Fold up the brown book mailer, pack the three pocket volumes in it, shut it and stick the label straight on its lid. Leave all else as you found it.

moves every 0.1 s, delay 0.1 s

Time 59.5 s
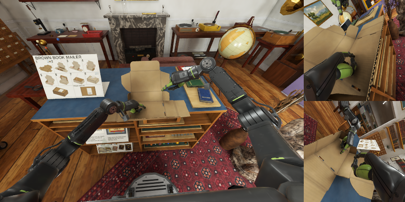C547 R532600374478592533403483483000t532569604i526610621m505540565r490538559l478537555e595580302 L474638355514598513431519430000t532422595i529390621m506460564r490462559l478463555e405609274 E496547

Rt486430513i492496502m501501506r500502506l501501502
Rt488452499i495498501m500502505l501500502
Rt493477495m500502504l501500502
hold
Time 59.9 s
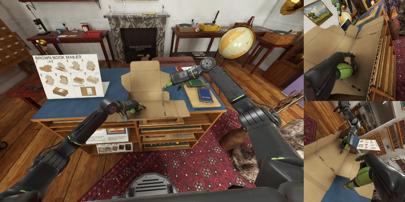C547 R532600374478592533403483483066t517493625i516606624m506543573r490539565l479538557e595580302 L474638355514598513431519430000t532422595i529390621m506460564r490462559l478463555e405609274 E496547

Rr500501501
R500508502500499501500t499509501i500495501l500501501
R501519507500497502500 Li499516504
R500525509500497502500t500508501i500495501l500501501
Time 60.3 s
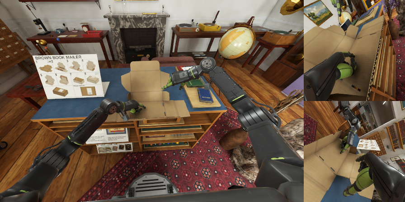C547 R532602375477592533403482482064t515494624i515601625m506544574r490540566l479538559e594582303 L474638356514598513431519430000t532422595i529390621m506460564r490462559l478463555e405609274 E496547

R497522507t500505500i500498500
R496518505500500501500t500505500i500501499
R495516505t500505500
R495516505t500505500
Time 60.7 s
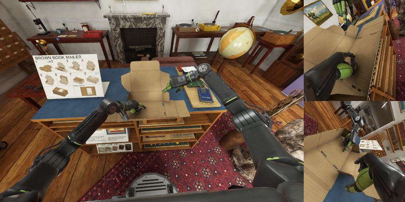C547 R531611378474591532404480480052t515501624i515593627m506544574r490540566l478539560e590585303 L474638355514598513432519430000t532422595i529390621m506460564r490462559l478463555e405609274 E496547

R495517505t500505500
R495517505t500505500i500506498
R495516505t500505500i500508498
R496513504t500504500 Li498515504
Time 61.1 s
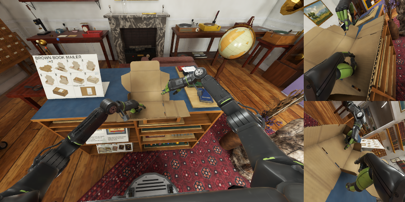C547 R529618381474591532404480480047t515507624i515594627m506544574r490540566l478539560e586587304 L474638355514598513432519430000t532422595i529390621m506460564r490462559l478463555e405609274 E496547

Rt500504500
Rt500504500
Rt500504500
R500501500
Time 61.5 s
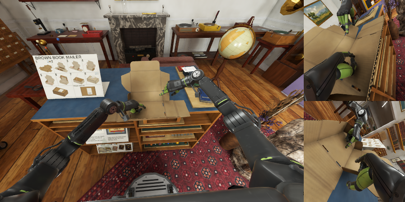C547 R528620381474591532404480480043t515513624i515600626m506544574r490540566l478539560e586587305 L474638355514598513431519430000t532422595i529390621m506460564r490462559l478463555e405609274 E496547

Rt500503500
Li498516504
Rt500497500
Rt500507499i500491502m500500499r500500499l500500499
Rt500502500i500498500m500499500r500499500l501500500
Ri500500499m500499500r500500501
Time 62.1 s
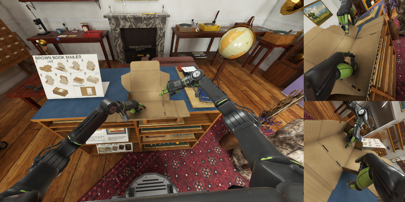C547 R528620382474591532404480480037t515517624i515594627m506544574r490540566l478539559e586587305 L474638355514598513431519430000t532422595i529390621m506460564r490462559l478463555e405609274 E496547

Rt500501500r500500501
Rt500501500
Rm500501500 Li499516505
Rt500502500
Ri500509498
hold
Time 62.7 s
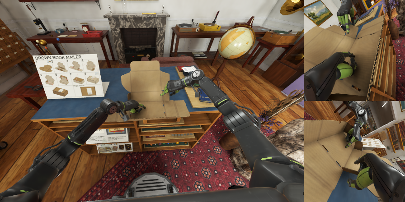C547 R528620382474591532404480480035t515519624i515595627m506544574r490540566l479539560e586587305 L474638355514598513431519430000t532422595i529390621m506460564r490462559l478463555e405609274 E496547

Rt500502500
hold
hold
Rt501509498i500487502m500500499r500500499l500500499 Li498516504
Rt502525493i501470503m500500497r500500497l500500498
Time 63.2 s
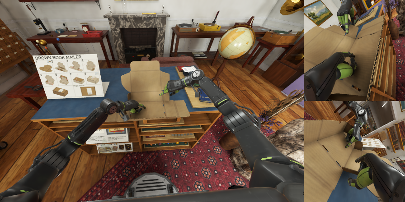C547 R528620382474591532404480480032t515523624i515597626m506544574r490540566l479539559e586587305 L474638355514598513431519430000t532422595i529390621m506460564r490462559l478463555e405609274 E496547

Rt500499501i500500499m500499500r500500499l499500500
Rt499494503i499514497m500500501r500500501l500500501
Rt499492503i499510496m500500502
Ri499509497
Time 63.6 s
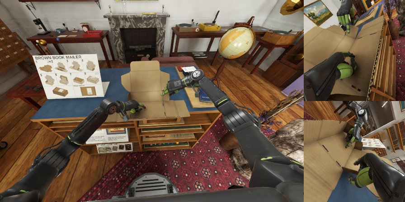C547 R528620382474591532404480480026t515527625i515591628m506544574r490540566l479539559e586587305 L474638355514598513431519430000t532422595i529390621m506460564r490462559l478463555e405609274 E496547

Rt500504500i500505498
Rt500504500i500500499
Ri500496500
Rt500502500i500496500
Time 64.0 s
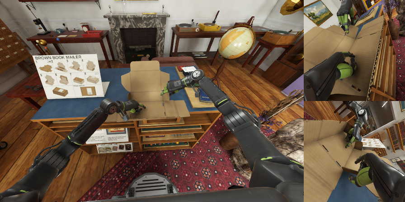C547 R528620382474591532404480480021t515531624i515591625m506544574r490540566l479539560e586587305 L474638355514598513431519430000t532422595i529390621m506460564r490462559l478463555e405609274 E496547

Rt500502500i500495500
hold
Rt499502500i500496500
Rt499503500i500495500
hold
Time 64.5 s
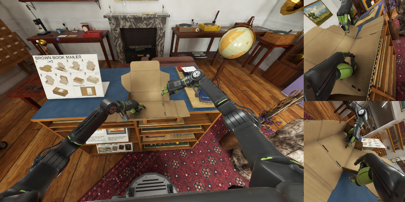C547 R528620382474591532404480480016t515533624i515586626m506544574r490540566l479539560e586587305 L474638355514598513431519430000t532422595i529390621m506460564r490462559l478463555e405609274 E496547

Rt500503500i500495500
Rt500503500i500495500
R499501499500500499500t500503500i500495500
R496501492500501496500t500503500i500495500
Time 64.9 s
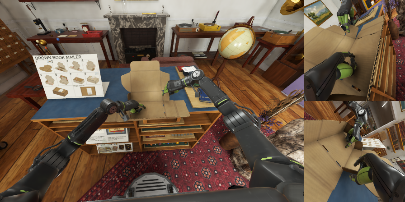C547 R528620382474591532404480480009t515537624i515579626m506544574r490540566l479539560e586587305 L474638355514598513431519430000t532422595i529390621m506460564r490462559l478463555e405609274 E496547

R493500485500503492500t500503500i500495500
R490502481500506490500t500503500i500495500e515496493
R489504481501508491500t500504500i500495500
R489507482501509493500t500504500i500494500
